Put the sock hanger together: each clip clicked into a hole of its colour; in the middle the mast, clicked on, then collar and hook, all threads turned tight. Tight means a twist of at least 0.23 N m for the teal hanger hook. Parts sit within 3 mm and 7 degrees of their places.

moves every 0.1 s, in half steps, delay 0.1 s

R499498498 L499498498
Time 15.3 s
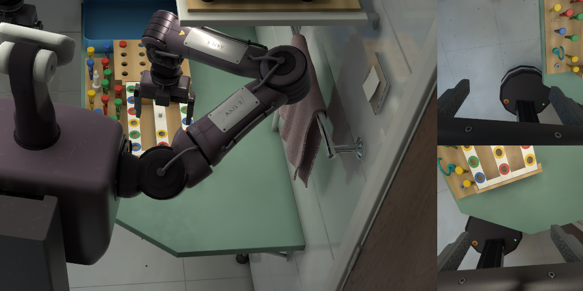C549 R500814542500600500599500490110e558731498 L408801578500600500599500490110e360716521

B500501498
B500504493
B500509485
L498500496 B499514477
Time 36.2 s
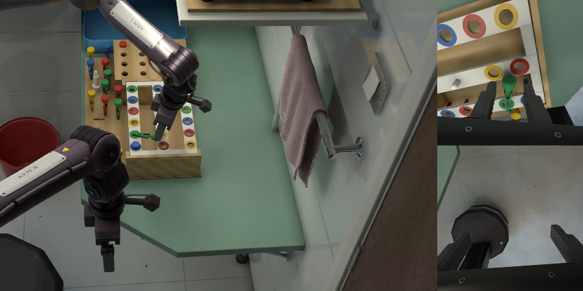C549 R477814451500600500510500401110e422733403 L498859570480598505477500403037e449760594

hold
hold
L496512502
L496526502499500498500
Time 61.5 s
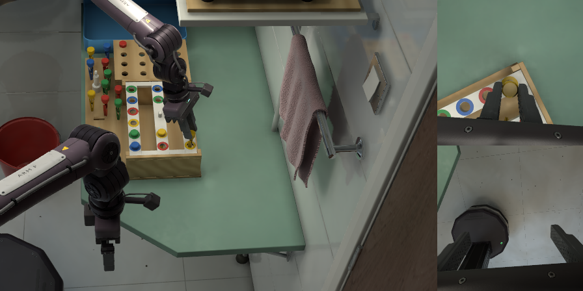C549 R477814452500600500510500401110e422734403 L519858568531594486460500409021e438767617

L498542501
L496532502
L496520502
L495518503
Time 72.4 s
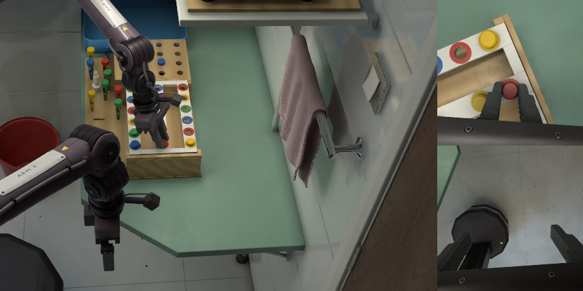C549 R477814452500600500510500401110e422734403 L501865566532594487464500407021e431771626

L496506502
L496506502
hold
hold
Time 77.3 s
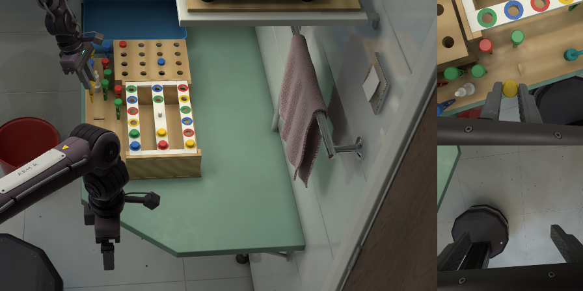C549 R477814452500600500510500401110e422734403 L446860614533594491475500403021e363762650

L506412493e487504500
L526434475
L548456457
L562480444
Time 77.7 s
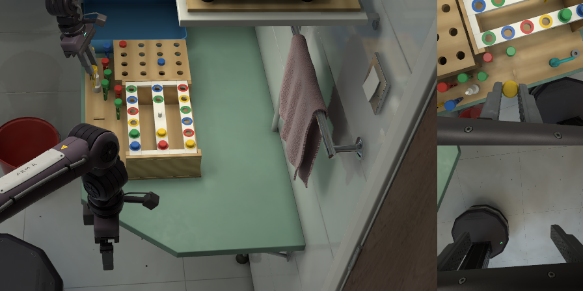C549 R476814452501600500510500401110e422734403 L450843610533594491475500403021e361763649

L567496440
L567500440
L564500439
L562500440
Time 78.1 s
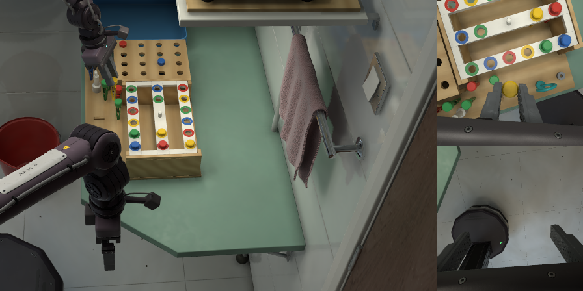C549 R477814452500600500510500401110e422734403 L466842597532594491475500403021e384762650

L561498442e597494472
L548498455
L530498470
L513500485
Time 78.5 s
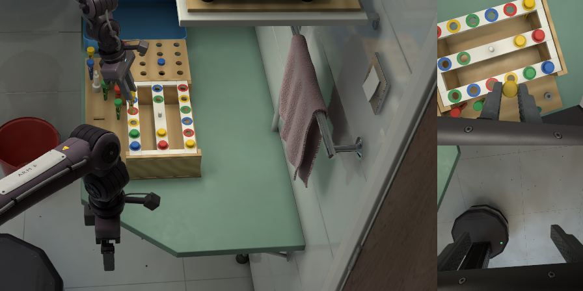C549 R477814452500600500510500401110e422734403 L478842586533594491475500403021e404761645

hold
hold
hold
hold
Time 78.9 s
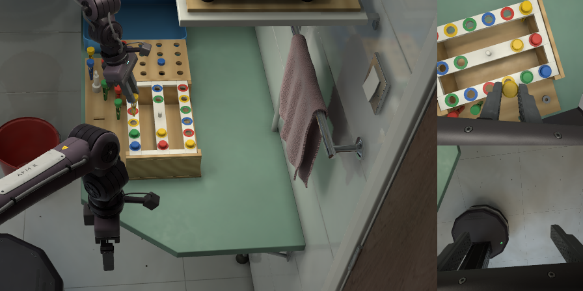C549 R476814452501600500510500401110e422734403 L479842585533594491475500403021e407762644

hold
L498500501
hold
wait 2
L496524502
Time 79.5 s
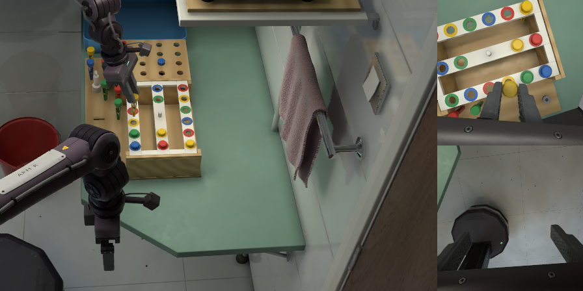C549 R477814452500600500510500401110e422734403 L479842585533594491475500403021e407762644

L495550503
L496568502
L498572501
L498566501e514520491
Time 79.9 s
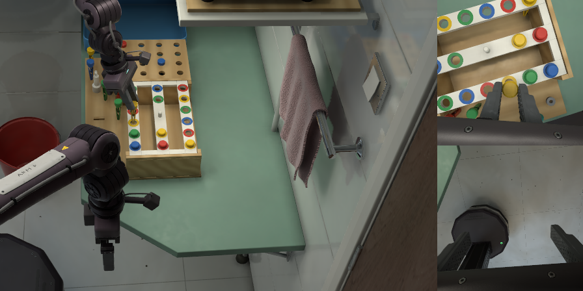C549 R477814452500600500510500401110e422734403 L479852585533594491475500403021e407765644

L498554501e513512494
L497540499
L496530500
L496522502
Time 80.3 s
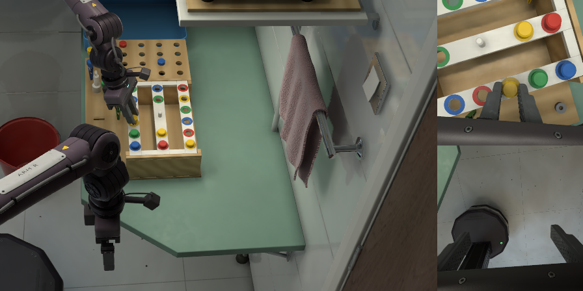C549 R477814452501600500510500401110e422734403 L479865585533594491474500403022e410769642

L496516502
L496516502
hold
L496504502
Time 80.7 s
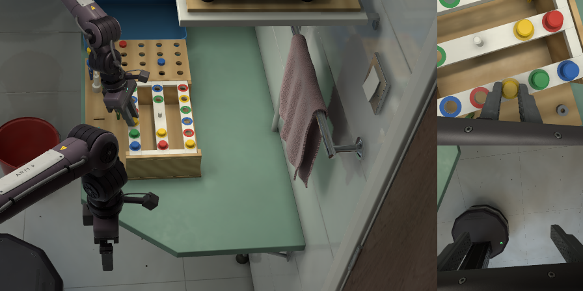C549 R476814452501600500510500401110e422734403 L479866585534593491475500403022e410770642

L496492502
L496490502501500502500
hold
hold
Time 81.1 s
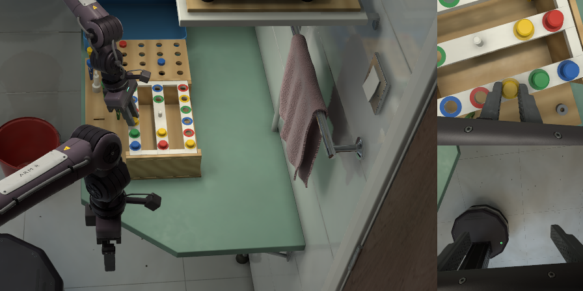C549 R477814452500600500510500401110e422734403 L479866585533594491475500403022e410770642

hold
hold
L496500502502500499516
L496504502
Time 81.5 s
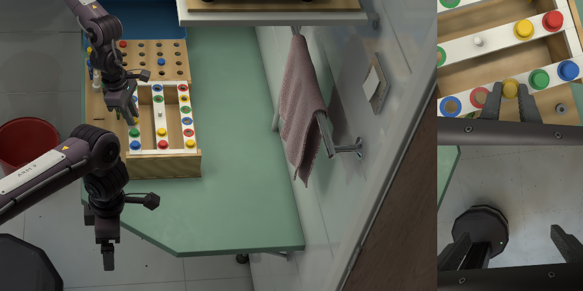C549 R477814452500600500510500401110e422734403 L479866585533594491475500403022e410769642

L496504502
hold
hold
hold
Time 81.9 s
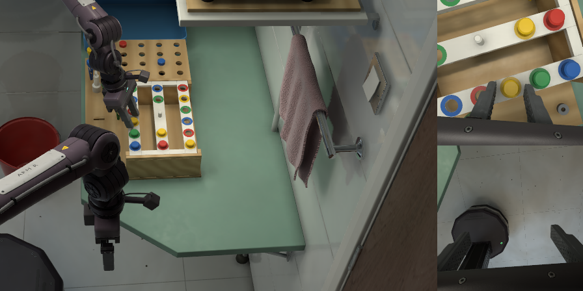C549 R477814452500600500510500401110e422734403 L479866586533594492475500403038e409770642

hold
hold
L498482501
L494464505
L481464526500498500500
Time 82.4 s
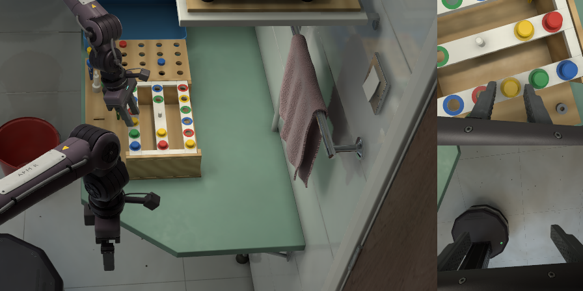C549 R477814452500600500510500401110e422734403 L479864586533594492475500403038e409769643

L468472550498496501500
L462482564498496501500
L460496570500496500500
L461514567
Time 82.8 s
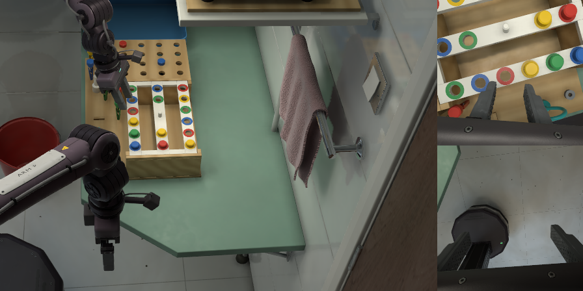C549 R477814452500600500510500401110e422734403 L472859597533594492477500403038e398766647

L467528556500496500500
L480532532
L492530511500498500500
L498518501
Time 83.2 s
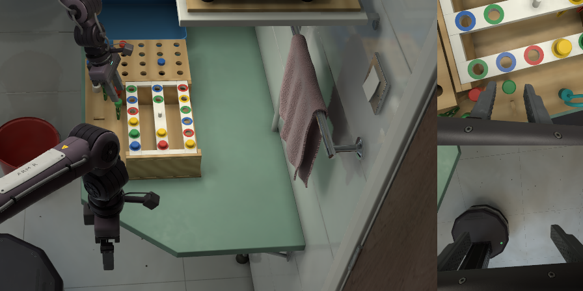C549 R476814452500600500510500401110e422734403 L466865607534594493480500402038e386766650

L497504499
hold
hold
hold
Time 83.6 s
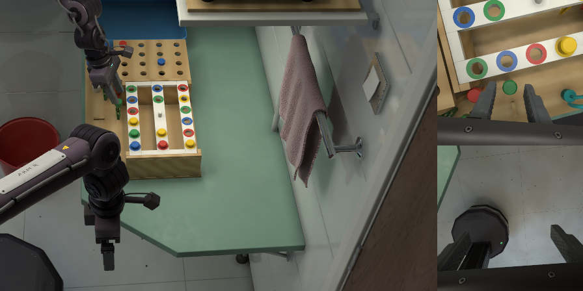C549 R477814452500600500510500401110e422734403 L466866607533594493480500402038e387767650

hold
L499518498500500500463
L499536498
L497526499
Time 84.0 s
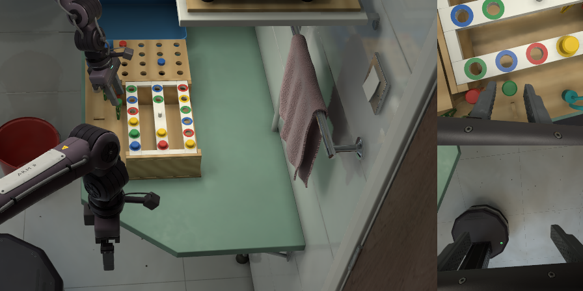C549 R477814452500600500510500401110e422734403 L466869607533594493480500402038e388767650

L497506499
hold
hold
hold
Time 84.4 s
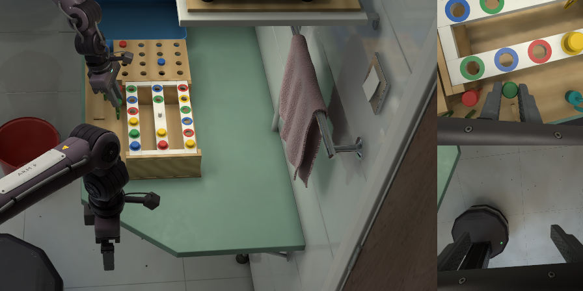C549 R477814452500600500510500401110e422734403 L466871607533594493480500402022e389768649

hold
L500476500
L498448501
L497424499
L499410498
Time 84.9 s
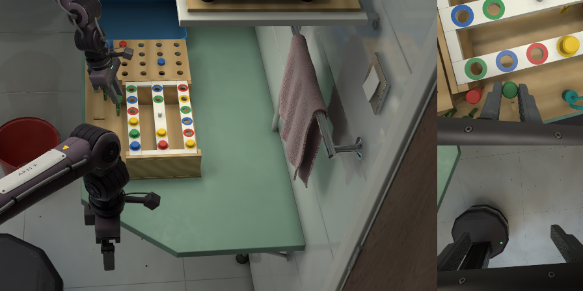C549 R477814452500600500510500401110e422734403 L466866607534594493480500402021e387767650

L504404498
L514408498e509480500
L546436494e548482495
L578468487
